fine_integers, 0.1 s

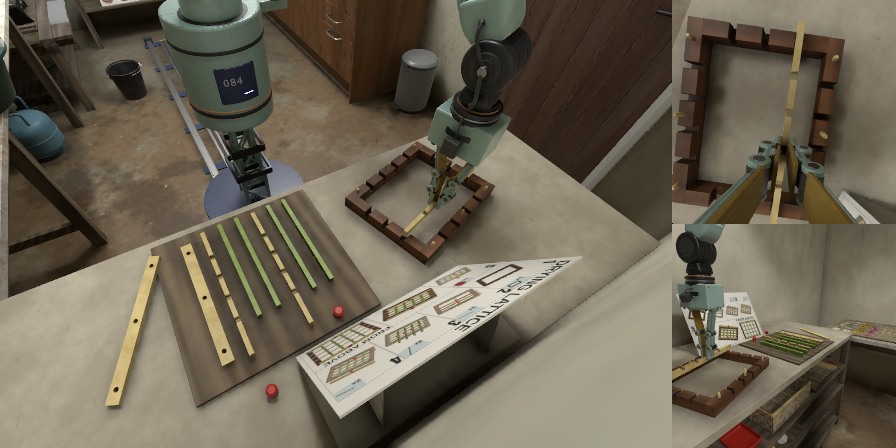R 792 272 76, 0 0 -100, 96 29 0, 9. Camera 1128 -228 680, -51 32 -80, 49 87 3
79229,27219,7564,18713,25224,-30,886

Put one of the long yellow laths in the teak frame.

79233,27220,6964,18823,25142,-29,11
